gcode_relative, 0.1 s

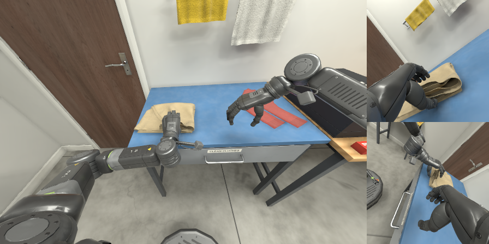R 549 -32 284, 0 0 -100, -15 99 0, 62, tips 15 8 124, 21 85 125, 4 85 126, -13 86 122, -28 88 109. L 529 243 207, 63 26 -74, -68 -28 -68, 61, tips 14 -7 124, 21 -83 126, 4 -83 125, -12 -83 122, -27 -85 109. Base. Head 22 35. Camera 151 34 621, 66 31 -68, 37 -93 -6

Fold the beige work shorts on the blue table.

T1 G91 G1 X0.0 Y0.0 Z0.0 A0.0 B0.0 C0.0 S62.0
T2 G91 G1 X-8.0 Y-2.7 Z0.8 A-0.3 B0.8 C-0.1 S59.2
T2 M100 (thumb) 0.0 -3.2 0.0
